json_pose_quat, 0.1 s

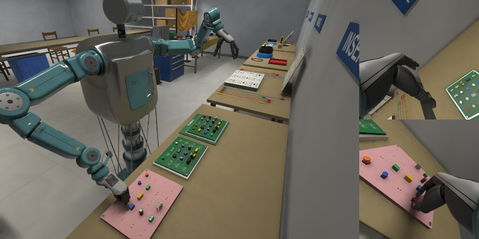R 347 -435 19, 4 0 -100, 100 -1 4, 9, tips 15 30 124, 15 64 125, 6 43 74. L 471 349 448, 0 0 -100, -100 0 0, 96, tips 15 12 123, 21 -106 124, 4 -106 125. Base. Camera 754 -714 682, -40 75 -53, 88 48 1
{"right": {"position": [0.347, -0.435, 0.019], "rotation": [0.013, 0.711, 0.702, 0.013], "gripper": 0.009, "thumb": [0.015, 0.030, 0.124], "index": [0.015, 0.064, 0.125], "middle": [0.006, 0.043, 0.074]}, "left": {"position": [0.471, 0.349, 0.448], "rotation": [0.001, -0.707, 0.707, -0.001], "gripper": 0.096, "thumb": [0.015, 0.012, 0.123], "index": [0.021, -0.106, 0.124], "middle": [0.004, -0.106, 0.125]}, "base": [0.000, 0.000, 0.000]}

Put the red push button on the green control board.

{"right": {"position": [0.348, -0.435, 0.018], "rotation": [0.014, 0.712, 0.702, 0.013], "middle": [0.006, 0.044, 0.074]}, "left": {"rotation": [0.002, -0.707, 0.707, -0.002]}}
